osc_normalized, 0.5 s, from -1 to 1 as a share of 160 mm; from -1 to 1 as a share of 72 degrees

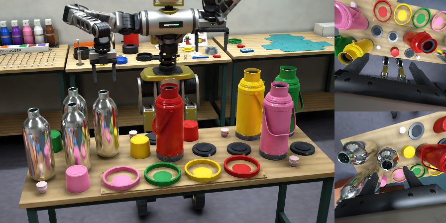R 463 -343 366, 0 0 -100, 0 100 0, 68. L 490 110 481, 0 0 -100, -8 -100 0, 110. Base. Camera 2176 -327 973, -90 13 -41, 15 99 -1

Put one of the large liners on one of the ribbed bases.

[-0.027, -0.046, -0.103, 0.000, 0.000, 0.000, -0.24, 0.000, 0.000, 0.000, 0.000, 0.000, 0.000, -1.00, 0.000, 0.000, 0.000]
